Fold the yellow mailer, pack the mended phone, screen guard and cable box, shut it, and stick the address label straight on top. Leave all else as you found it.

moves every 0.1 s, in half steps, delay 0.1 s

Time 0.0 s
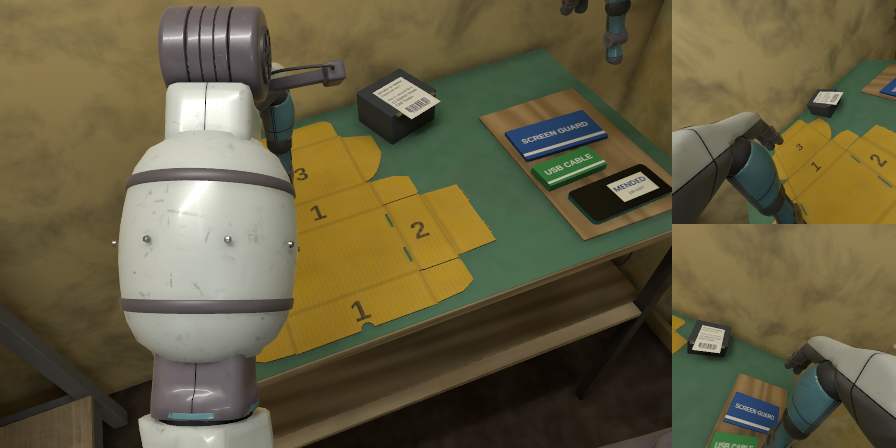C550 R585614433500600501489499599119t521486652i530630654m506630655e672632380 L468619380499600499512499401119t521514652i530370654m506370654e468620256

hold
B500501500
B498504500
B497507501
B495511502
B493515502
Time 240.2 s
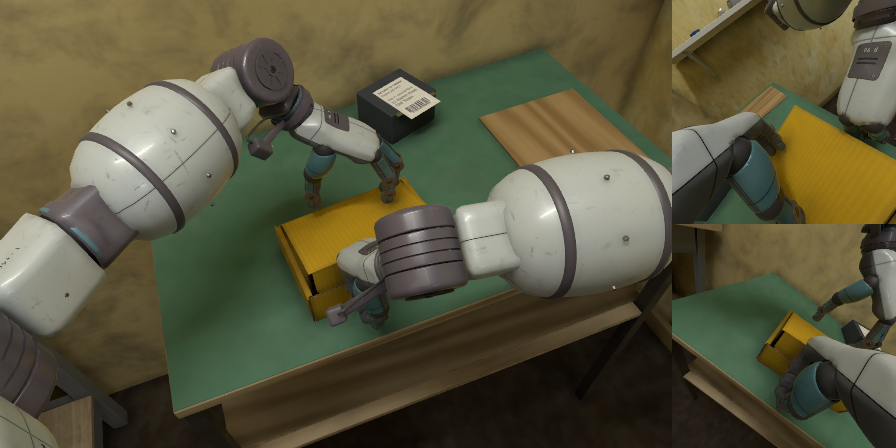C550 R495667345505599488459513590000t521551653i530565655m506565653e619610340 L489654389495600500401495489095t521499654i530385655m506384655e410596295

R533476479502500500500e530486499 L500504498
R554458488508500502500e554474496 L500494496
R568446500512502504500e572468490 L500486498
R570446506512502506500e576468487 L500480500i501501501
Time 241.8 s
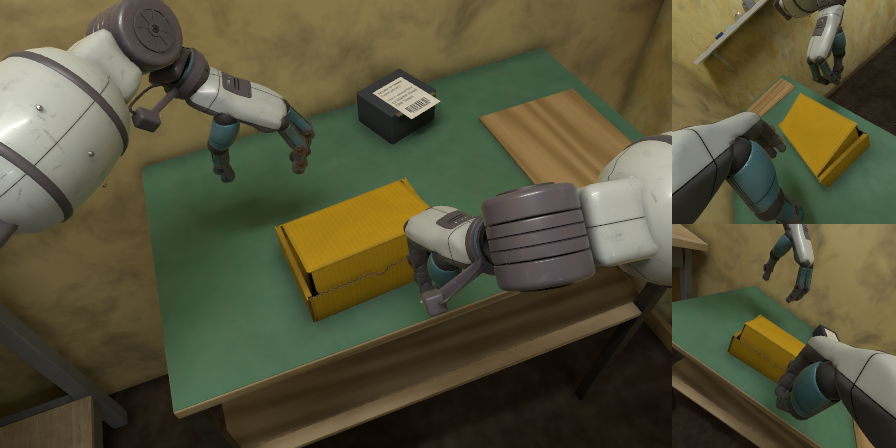C550 R516650344500600500461500592000t521551653i530565655m506567654e642600335 L452635386492599509403494476078t522492653i530393655m506393655e389584273

L419500421514484496500t500489500i500511500m500511500
L441502408516486499500t500490500i500511500m500511500
L471506401518488503500t500491500i500511500m500511500
L501510404518492505500t500491500i500511500m500506500
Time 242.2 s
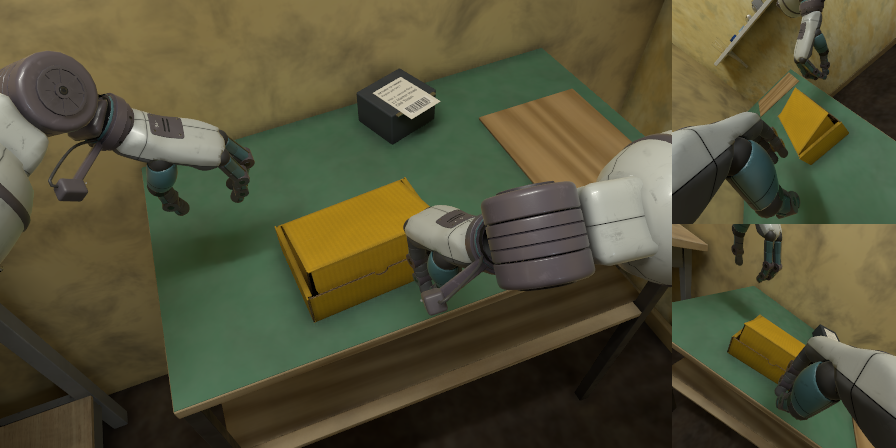C550 R516650345500600500461500592000t521551653i530565655m506567654e642600335 L437634369492598519406499465052t522479653i530407655m506407655e376582245

L521510415518496505500t500491500i500511500m500505500
L524512427514498504500t500490500i500506500m500505500
L518510449510500502500t500496500i500504500m500505500
L507506476t500496500m500506500
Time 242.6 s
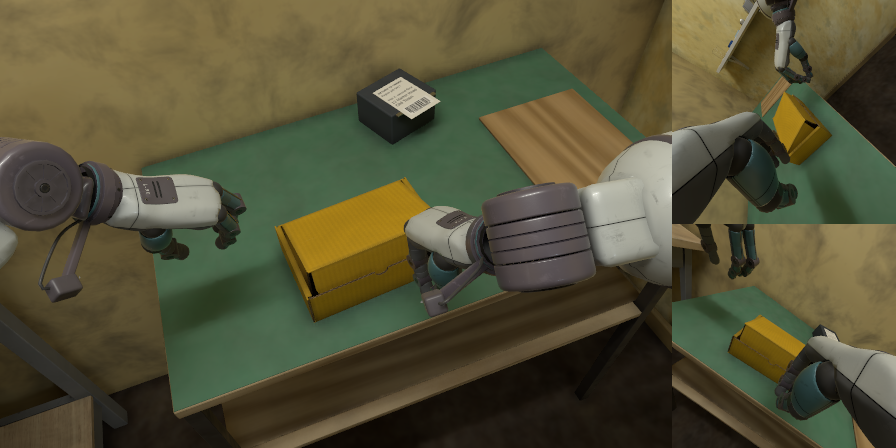C550 R516650344500600500461500592000t521551653i530565655m506567654e642600335 L441635353487594531408500462032t522468653i530418655m506415655e372579228

Lt500498499i500503499m500501499
Lt500490498i500507498m500503499
Lt500498500i500500499m500501500
Lt500497500i500502500m500502500
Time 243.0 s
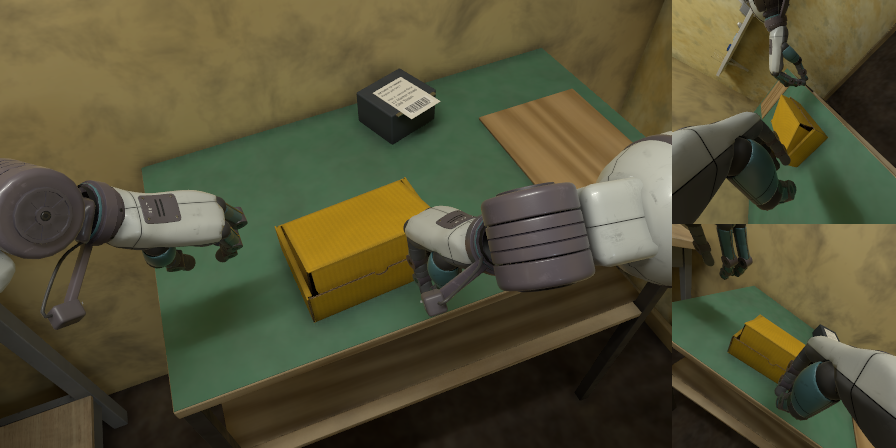C550 R516650345500600500461500592000t521551653i530565655m506567654e642600335 L441636351487594532408500462021t522463652i530423654m506419654e372579227

R500500498 Lt500503501i500496501m500500501
R500500496
R502502496
hold
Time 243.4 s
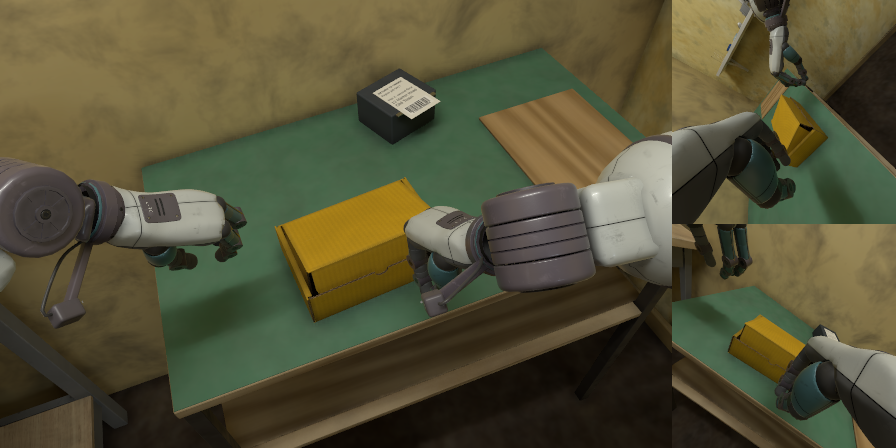C550 R516650344500600500461500592000t521551653i530565655m506567654e642600335 L441636351487594532408500462024t522464653i530420654m506419655e372579227

hold
hold
hold
R498500498e498530490
Re497554482
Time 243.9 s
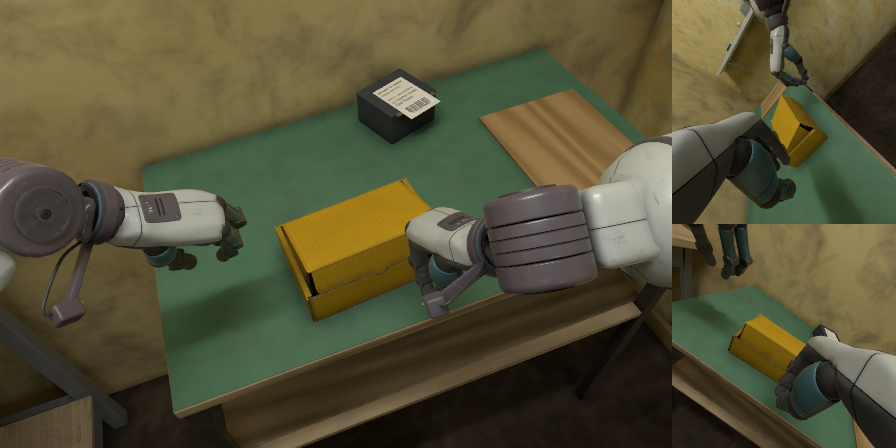C550 R516650344500600500461500592000t521551653i530565655m506567654e642602335 L441636351487594532408500462025t522464653i530419654m506419655e372579227

Re495564476 Le500494502
Re495562474
Re491560472
Re489562472
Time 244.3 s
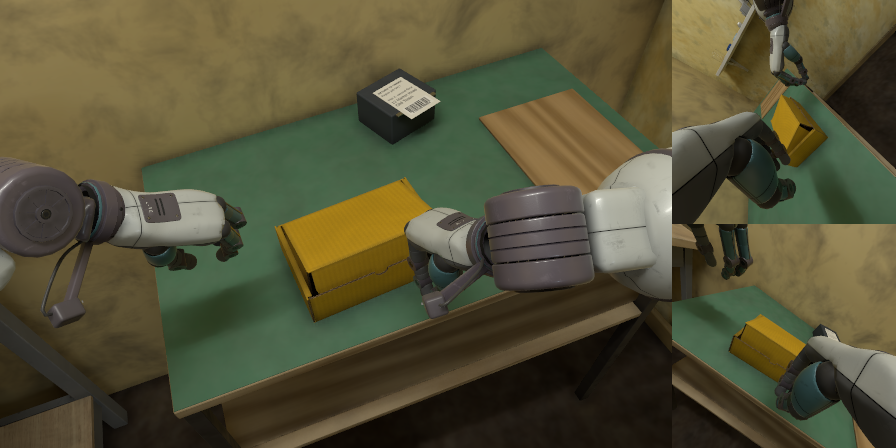C550 R516650344500600500461500592000t521551653i530565655m506567654e641615329 L441636351487594532408500462025t522464653i530419654m506419655e372579227

R498500500e487560472
Re485560469
Re483558469
Re481558467
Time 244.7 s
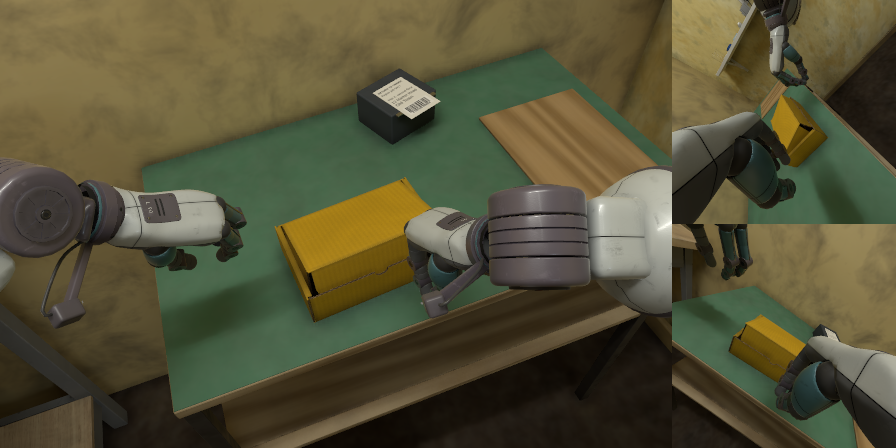C550 R516650344500600499461500592000t521551653i530565655m506567654e638628323 L441636351487594532407500462025t522464653i530419654m506419655e372579227

Re481554467
hold
hold
hold
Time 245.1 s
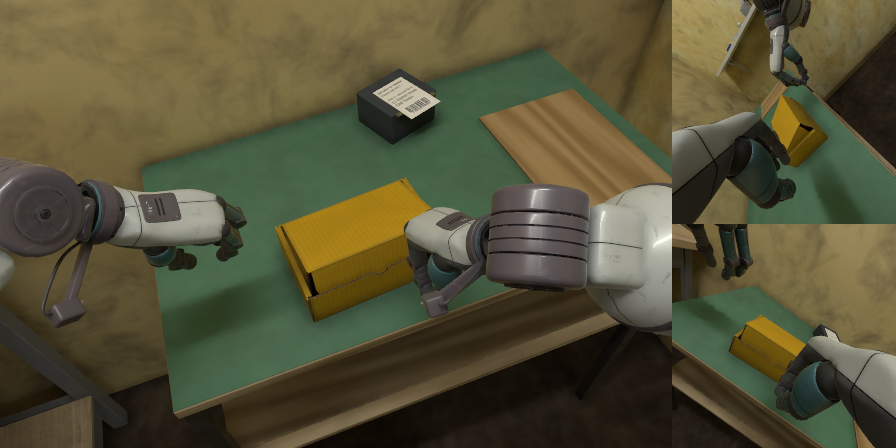C550 R516650344500600500461500592000t521551653i530565655m506567654e636635319 L441636351487594532407500462025t522464653i530419654m506419655e372578227

R502500502500498500500 L502502502
R510494510502490504500t500498500i500503501m500504501 L512502504498500490500t500504500i500496500m500497499
R521488521504480510500t500482501i500517502m500517502 L524504507497502480500t500508500i500493500m500493499
R535482529504468514500t500467501i501530502m500527501 L534508511495504472500t500510500i500490500m500490500
